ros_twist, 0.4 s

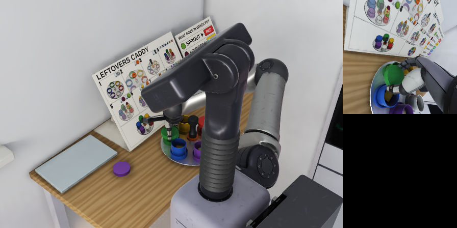R 478 -285 88, 0 1 -100, 73 -69 -1, 51, tips 13 8 104, 20 72 105, 5 72 105, -8 35 48. Base. Camera -259 413 950, 57 -55 -61, -69 -72 0

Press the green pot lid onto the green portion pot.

twist: {linear: {x: 0.045, y: -0.055, z: -0.022}, angular: {x: 0.00, y: 0.00, z: 0.06}}
gripper: {position: 0.036}
thumb: {thumb_x: 0.000, thumb_y: 0.000, thumb_z: 0.000}
index: {index_x: 0.000, index_y: 0.000, index_z: 0.000}
middle: {middle_x: 0.000, middle_y: 0.000, middle_z: 0.000}
ring: {ring_x: 0.000, ring_y: 0.002, ring_z: -0.003}
cmd_vel: {linear: {x: 0.000, y: 0.000}, angular: {z: 0.000}}
